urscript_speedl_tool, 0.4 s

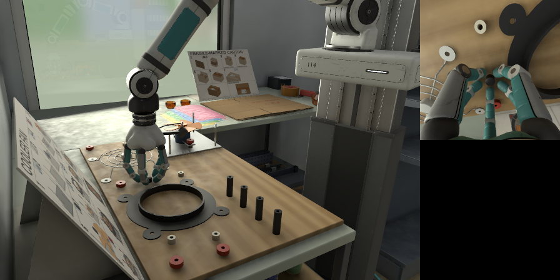R -164 394 819, 1 100 0, -63 0 -77, 32, tips 0 -24 147, 23 -8 147, 14 19 146, -14 20 147, -23 -7 147. Base. Camera 1243, 0 33 94, 100 -1 0

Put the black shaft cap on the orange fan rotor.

speedl(in_tool([0.000, 0.000, 0.003, 0.00, 0.00, 0.00]), a=5)
rq_move(217)
set_thumb([0.000, 0.015, 0.000])
set_index([-0.011, 0.004, 0.000])
set_middle([-0.007, -0.010, 0.000])
set_ring([0.008, -0.010, -0.002])
set_little([0.011, 0.005, 0.000])
set_base([0.000, 0.000, 0.000])
